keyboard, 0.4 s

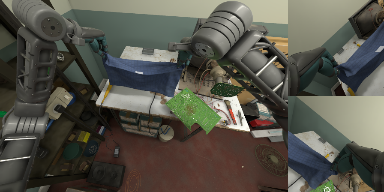R 150 268 353, 4 98 18, 11 -18 98, 0, tips 21 39 125, 21 53 126, 5 45 124, -13 47 122. L -177 268 413, 3 98 20, -42 19 -89, 0, tips 15 -40 125, 22 -53 126, 5 -48 124, -13 -47 121. Base. Head 8 55. Camera 1320, 0 82 57, 100 0 0

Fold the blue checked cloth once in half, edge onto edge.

-
